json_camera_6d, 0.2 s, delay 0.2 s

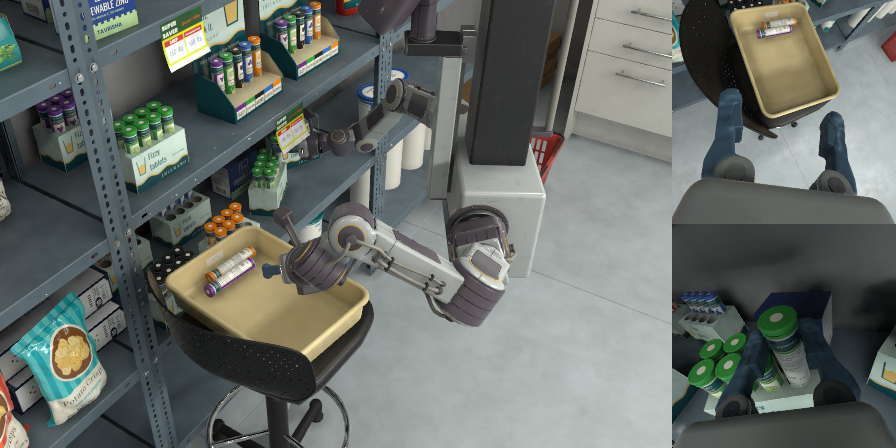R -164 -224 2143, -98 2 19, 14 -61 78, 26. L -71 70 1264, -28 7 96, 94 -18 28, 72. Base. Camera 1815, 0 -79 -62
{"right": {"position": [-0.164, -0.224, 2.143], "rotation": [-0.127, -0.795, -0.594, 0.140, -0.607, 0.782], "gripper": 0.026}, "left": {"position": [-0.071, 0.070, 1.264], "rotation": [-0.193, -0.981, 0.013, 0.942, -0.181, 0.283], "gripper": 0.072}, "base": [0.000, 0.000, 0.000]}

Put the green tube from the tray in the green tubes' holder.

{"right": {"position": [-0.164, -0.217, 2.148], "rotation": [-0.129, -0.794, -0.594, 0.143, -0.607, 0.781], "gripper": 0.000}, "left": {"position": [-0.071, 0.070, 1.264], "rotation": [-0.193, -0.981, 0.013, 0.942, -0.182, 0.283], "gripper": 0.072}, "base": [0.000, 0.000, 0.000]}
